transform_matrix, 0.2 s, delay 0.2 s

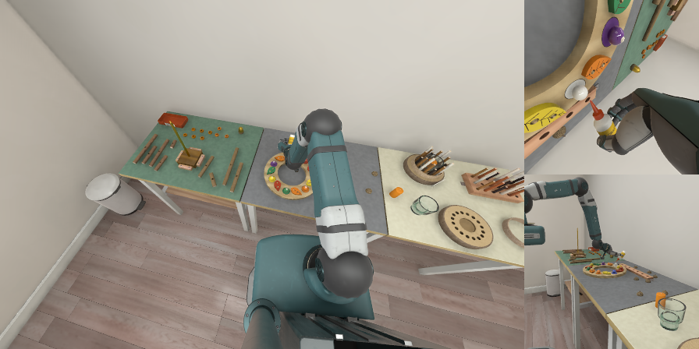R 721 68 97, 82 -48 -30, 43 87 -23, 26, tips 15 24 124, 24 65 126, 6 66 126. Base. Camera 9 178 873, 53 4 -85, 7 -100 0
matrix: -0.372 0.428 0.824 0.721 -0.058 0.875 -0.481 0.068 -0.926 -0.227 -0.301 0.097; gripper: 0.026; thumb: 0.015 0.024 0.124; index: 0.024 0.065 0.126; middle: 0.006 0.066 0.126
base: 0.000 0.000 0.000

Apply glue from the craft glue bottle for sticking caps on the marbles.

matrix: -0.371 0.429 0.824 0.721 -0.059 0.874 -0.482 0.067 -0.927 -0.228 -0.299 0.090; gripper: 0.011; thumb: 0.017 0.033 0.122; index: 0.023 0.060 0.124; middle: 0.006 0.062 0.124
